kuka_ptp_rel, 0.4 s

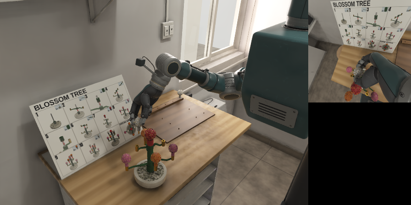R joints 42 12 -56 108 47 -86 91, 418 179 235, -43 61 -66, 85 2 -53, 29, tips 15 24 124, 24 68 125, 6 68 126, -10 40 63, -22 39 57. Torso joints 817. Camera -97 619 703, 61 -61 -50, -70 -71 1

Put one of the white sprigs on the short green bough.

PTP_REL {A1 -0.76, A2 -2.36, A3 -1.98, A4 0.73, A5 -2.68, A6 -0.59, A7 2.63}
GRIP(13.8)
